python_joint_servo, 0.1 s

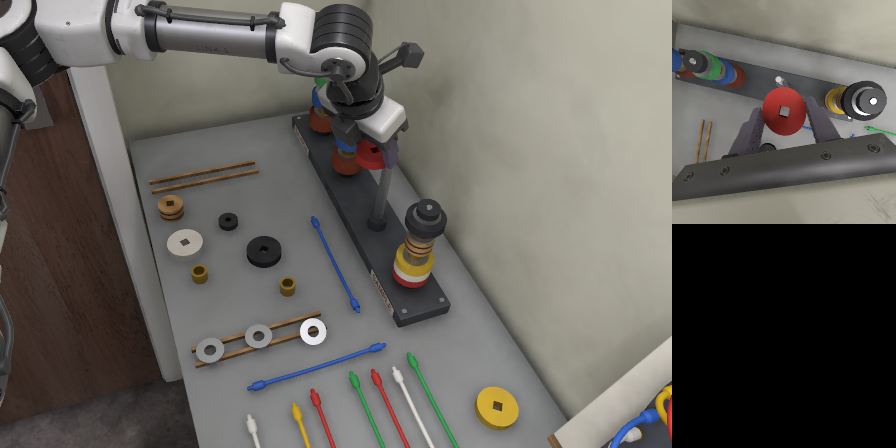R joints -48 105 84 105 -86 -76 126, 812 -62 1024, 42 -5 -90, -10 -99 0, 52. Torso joints 630. Base. Camera 250 -369 1555, 57 36 -74, 61 -79 8
arm.servo_j([-0.840, 1.830, 1.469, 1.834, -1.496, -1.330, 2.192])
arm.gripper.move(0.052)
torso.move(0.630)
base.move(0.000, 0.000, 0.000)

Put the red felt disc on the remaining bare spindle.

arm.servo_j([-0.834, 1.826, 1.471, 1.820, -1.495, -1.328, 2.201])
arm.gripper.move(0.050)
